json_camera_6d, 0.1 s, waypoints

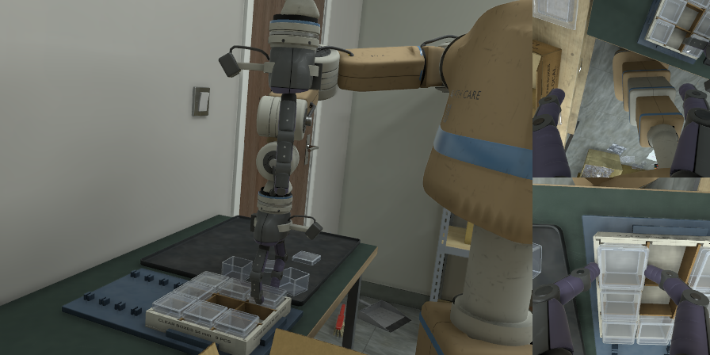R 3 200 896, -7 98 19, -41 14 -90, 48, tips 0 -31 145, 0 33 146. L 21 -8 622, -8 98 19, 4 -18 98, 126, tips 0 75 146, 0 -74 147. Base. Camera 422, 8 -98 -19
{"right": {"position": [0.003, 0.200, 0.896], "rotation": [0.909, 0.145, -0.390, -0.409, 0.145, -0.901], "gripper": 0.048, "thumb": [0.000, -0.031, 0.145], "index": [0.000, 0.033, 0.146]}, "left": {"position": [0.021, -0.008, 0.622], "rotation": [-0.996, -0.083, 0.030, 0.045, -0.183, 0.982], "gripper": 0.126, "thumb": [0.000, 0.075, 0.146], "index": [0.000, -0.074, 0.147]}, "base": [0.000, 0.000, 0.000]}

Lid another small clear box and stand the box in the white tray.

{"right": {"position": [0.003, 0.201, 0.896], "rotation": [0.911, 0.148, -0.386, -0.405, 0.141, -0.903], "gripper": 0.036, "thumb": [0.000, -0.032, 0.145], "index": [0.000, 0.034, 0.146]}, "left": {"position": [0.021, -0.008, 0.621], "rotation": [-0.996, -0.083, 0.030, 0.045, -0.182, 0.982], "gripper": 0.126, "thumb": [0.000, 0.075, 0.146], "index": [0.000, -0.074, 0.147]}, "base": [0.000, 0.000, -0.001]}
